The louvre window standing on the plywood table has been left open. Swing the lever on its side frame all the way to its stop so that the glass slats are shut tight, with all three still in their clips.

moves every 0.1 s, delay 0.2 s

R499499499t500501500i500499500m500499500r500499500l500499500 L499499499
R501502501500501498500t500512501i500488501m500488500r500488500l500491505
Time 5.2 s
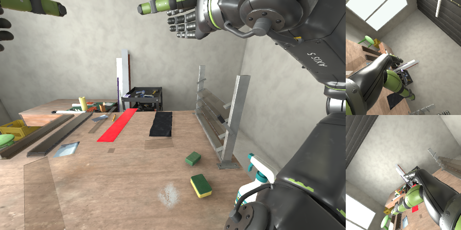C525 R492479338409505541540487591096t515488623i521606624m504606625r487607622l472604602e588518309 L446485307526491596597503474096t515512623i521394624m504394625r487393622l472396602e399519221

R503507506500503494500t500512501i500486501l500492504
R508515513500506487500t500514501i500487500m500488500r500489500
R514524521499509480500t500513500i500488500m500488500r500488500l501489503
R517530526499510476500t500513500i500488500m500488500r500488500l500487502
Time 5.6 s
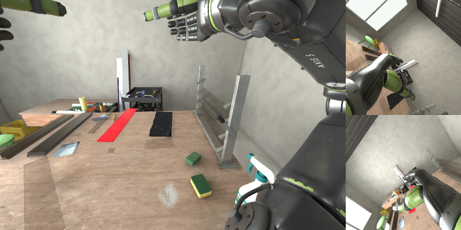C525 R494483342412514546543483589077t515501624i521591625m504594625r488594622l472594607e589520309 L446485307526491596597503474096t515512623i521394624m504394625r487393622l472396602e399518221

R519533528498511474500t500512500i500488500m500488500r500489500l500488501
R520533529496510472500t500511500i500494500m500488500r500488500l500493499
R520533530494509472500t500503500i500495500m500495500r500495500l500499499
R521533530494509473500t500502500i500496500m500495500r500495500l500497500
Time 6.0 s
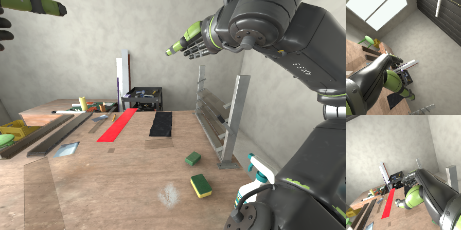C525 R503499355432547556546468583047t515516625i521577625m504578625r488579622l473579610e590523310 L446485307526491596597503474096t515512623i521394624m504394625r487393622l472396602e399518220

R523534530494508472500t500499500i500499500m500499500
R523534530492506472500t500507499i500497499m500497499
R524534530491504472500t500501500i500499500m500499500r500499500e498505507
R525535529491502472500t500506499i500496500m500498500
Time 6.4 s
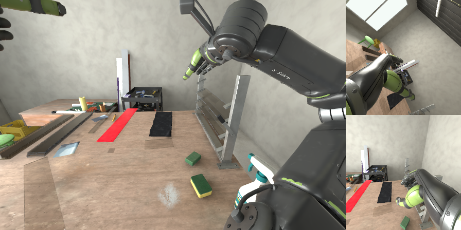C525 R515515369465575555539458582040t515519624i521574625m504574625r488575622l473576610e590524312 L446485306526491596597503474096t515512623i521394624m504394625r487393622l472396602e399518220

R525536529491501472500t500501500i500501500m500501500
R525536528491499472500t500499500i500501500m500501500
R526536526491496472500m500501500
R527536524492494473500m500499500
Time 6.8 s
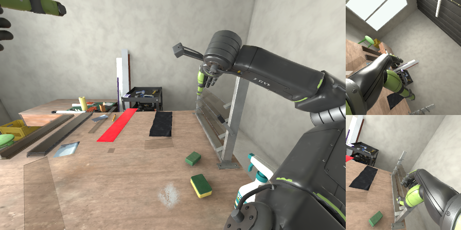C525 R528533381502590543520457588037t515522624i521573625m504574625r488574622l473576610e590527315 L446485306526491596597503474096t515512623i521394624m504394625r487393622l472396602e399518220

R526537522492492474500
R523533519494492477500
R519526514496492482500
R513519508497493487500
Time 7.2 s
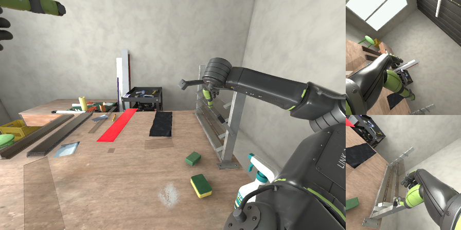C525 R541549392532588535495465594038t515520624i521573625m504573625r488574622l473576610e592530314 L446485306526491596597503474096t515512623i521394624m504394625r487393622l472396602e398518220

R508512504498496492500
R504505501499498496500
R501500500
hold
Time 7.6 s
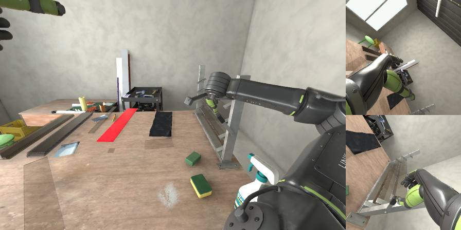C525 R546555394542584534484470594038t515520624i521573625m504573625r488574622l473576610e593530312 L446485306526491596597503474096t515512623i521394624m504394625r487393622l472396602e398519220

R499499499
Rt500501500m500499500r500498500l500501500
R502502499t500504500i500496500m500495500r500495500l500497500
R506506499r500495500
R511512499t500504500i500496500m500495500r500495500
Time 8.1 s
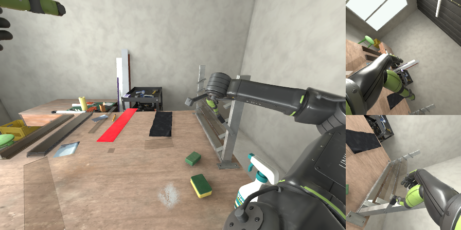C525 R546556395542584534483470594036t515522624i521572625m504571625r488572622l473576610e594530312 L446485306526491596597502474096t515512623i521394624m504394625r487393622l472396602e398519220

R515517499t500503500i500496500m500495500r500494500l500497500
R515518499t500503500i500496500m500495500r500494500l500496500
R512516499t500503500i500496500m500495500r500494500l500496500
R508512499t500504500i500496500m500495500r500494500l500495500
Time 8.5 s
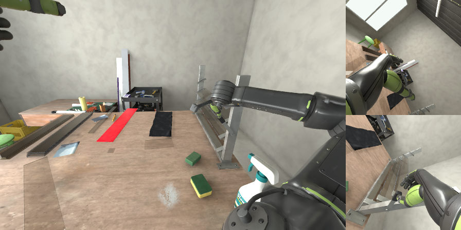C525 R552563395542584534483470594025t515526624i521567625m504565625r488565622l473571610e596531307 L446485306526491596597503474096t515512623i521394624m504394625r487393622l472396602e398519220

R504507500t500504500i500496500m500495500r500494500l500495500
R501503500t500504500i500496500m500498500r500494500l500495500
Rt500504500i500496500m500501500r500494500l500494500
Rt500504500i500495500r500494500l500494500
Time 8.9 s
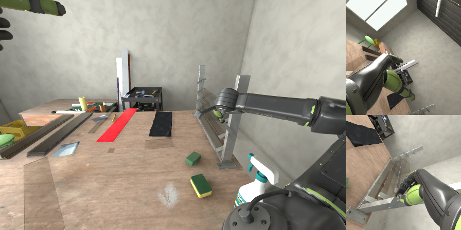C525 R555567395542584534483470594016t515530624i521562625m504560626r488557622l473565610e597531305 L446485306526491596597503474096t515512623i521394624m504394625r487393622l472396602e398519220

Rt500499500i500495500l500494500
Rt500501500i500499500m500499500r500502499
R500499499t501513496i500494497m500495498
Rt502525491i499488495m500492497r500503500
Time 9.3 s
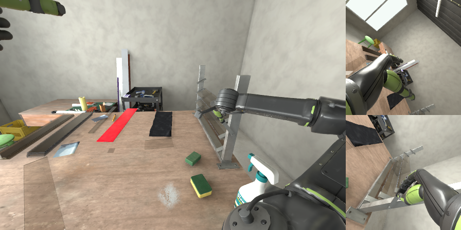C525 R555567395542584534483470594014t515531624i521559626m504562626r488552622l472558610e597531305 L446485306526491596597503474096t515512623i521394624m504394625r487393622l472396602e398519220

Rt503530487i499484493m500491496
Rt503528488
Ri499483493m501490496r500499500l500498500
R499497499
R499496499r500499500
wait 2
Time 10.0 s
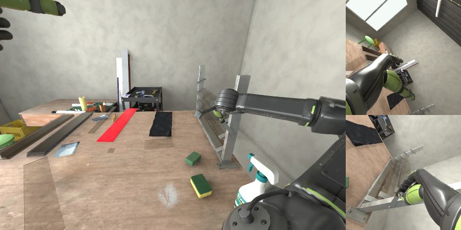C525 R555567395542584534483471594009t515535624i521559625m504560625r488554622l472556610e597531305 L446485306526491596597503474096t515512623i521394624m504394625r487393622l472396602e398518220

R496498499501500499500
R493501499
R488506498501499498500
R483512498e496508514
R480518498500499498500
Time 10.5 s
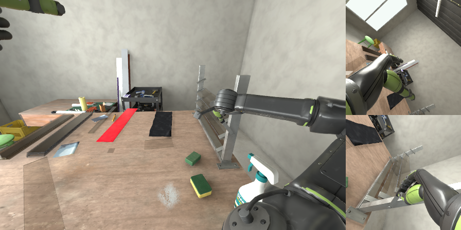C525 R554568395543583534483470594009t514535624i521559625m504560625r488554622l472555610e596531307 L446485306526491596597503474096t515512623i521394624m504394625r487393622l472396602e398519220

R480521498500499497500
R481525499500500496500 L498500500
R483527499500500497500
R486528499500499497500t508527488
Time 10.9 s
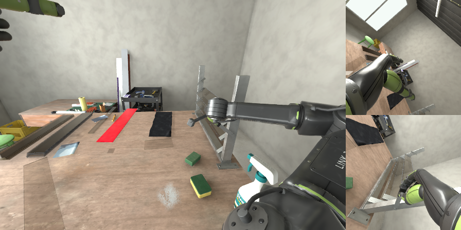C525 R548576394547581535482470594009t512536623i521559625m504560625r488554622l472555610e594535314 L446485306526491596597503474096t515512623i521394624m504394625r487393622l472396602e398519220

R489527499499499497500
R492524500499499498500
R494521500500499498500t510526489m500489495
R496518500
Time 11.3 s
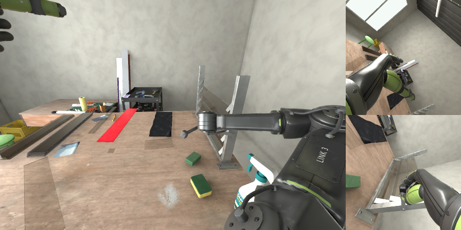C525 R544585394551579535480471594009t511536623i521559625m504560626r488554622l472555610e591538320 L446485306526491596597503474096t515512623i521394624m504394625r487393622l472396602e398519221

R497516500 L498500500
R498514500
R499512500499500501500t509527488
R499509500
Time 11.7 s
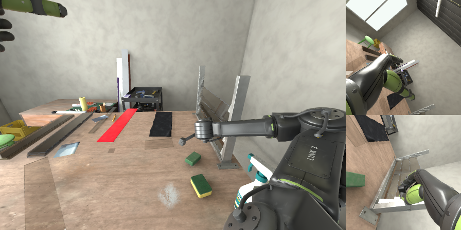C525 R543592394553577536479471593009t513535623i521559625m504560625r487554621l472555610e590540323 L446485307526491596597503474096t515512623i521394624m504394625r487393622l472396602e399519221

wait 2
R499505500t505515495i499491497m500495498
R499504500t500499500i500499500m500499500
R499503500t500498500i500502500m500502500r500502500l500502500
R499502500t500496500i500504500m500504500r500504500l500505500
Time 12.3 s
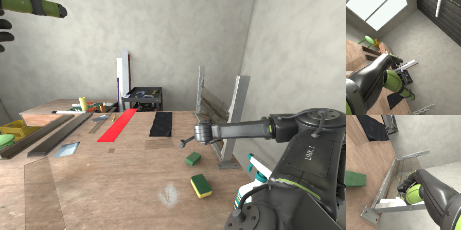C525 R543593394553577536479471593010t514535624i521559625m504560626r487554621l472555610e590540323 L446485307526491596597503474096t515512623i521394624m504394625r487393622l472396602e399519221

R498499499t501491500i500511500m500511500r499514501l499514500
R497493499t502478500i500518500m500518500r500528501l500523500 L499499499
R494482498499500503500t501482500i500516499r501520500l500519500
R492473498500500504500t501490500i500510499l501513499e503502497
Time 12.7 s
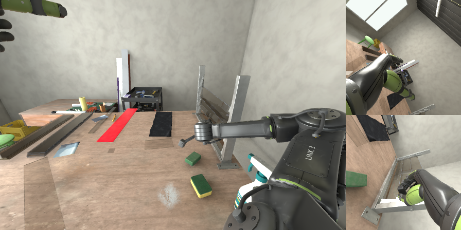C525 R543593394552577535479471594026t514527624i521567626m504568626r487564622l472565610e590540322 L446485307526491596597503474096t515512623i521394624m504394625r487393622l472396602e398519220

R491464497500500504500i500504500r500503500e503504498
R489458498500500505500
R489456498500500505500t500501500
R489459498499500505500
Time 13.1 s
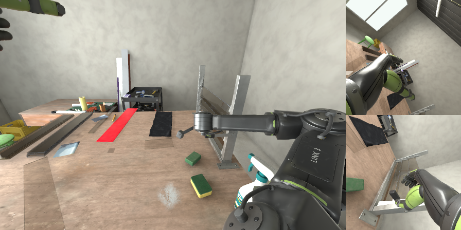C525 R539580394548581535481470594053t515513624i521581625m504580626r487580621l473583609e591541322 L446485306526491596597502474096t515512623i521394624m504394625r487393622l472396602e398519220

R491469499499500504500
R495480499500500502500
R498490499
hold
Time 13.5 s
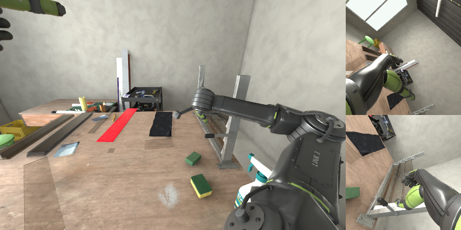C525 R535565393542584534483470594052t515513624i521581625m504580626r487581622l473583609e589544325 L446485306526491596597502474096t515512623i521394624m504394625r487393622l472396602e399519220

hold
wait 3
R499499498
hold
hold
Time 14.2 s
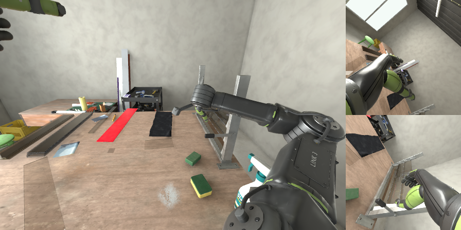C525 R535563393542584535483470594052t515513624i521581625m504580626r487581622l473583609e588544325 L446485306526491596597502474096t515512623i521394624m504394625r487393622l472396602e398519220

hold
hold
hold
hold
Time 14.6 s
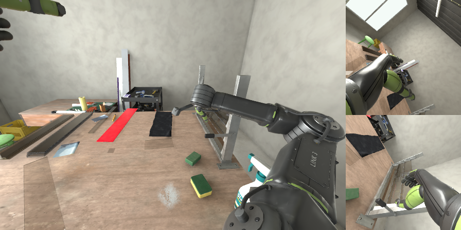C525 R535563393542584535483470594052t515513624i521581625m504580626r487581622l473583609e588544325 L446485306526491596597502474096t515512623i521394624m504394625r487393622l472396602e398519220

hold
hold
hold
hold
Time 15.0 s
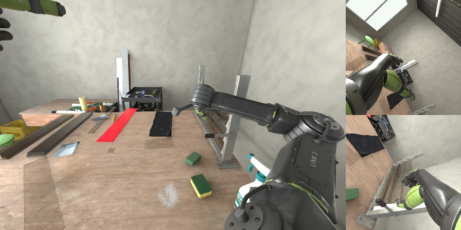C525 R535563393542584535483470594052t515513624i521581625m504580626r487581622l473583609e588544325 L446485306526491596597502474096t515512623i521394624m504394625r487393622l472396602e398519220

done
